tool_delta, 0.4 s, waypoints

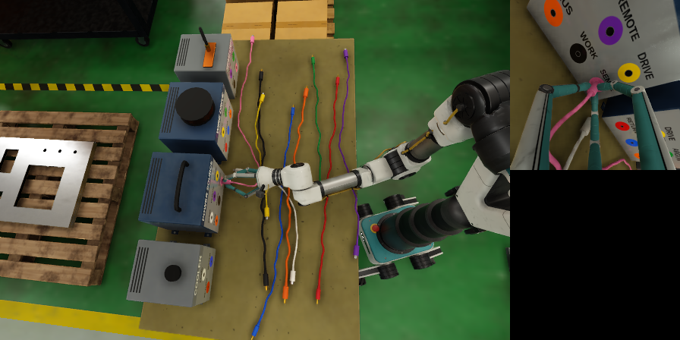R -231 1039 313, -92 38 8, -12 -46 88, 12, tips 0 -15 197, 9 5 197, -10 5 198. Base. Camera 1089, -11 94 32, 99 12 0

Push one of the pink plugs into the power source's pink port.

R501501503500500500506t500521493i474485487m528485486 B500500500
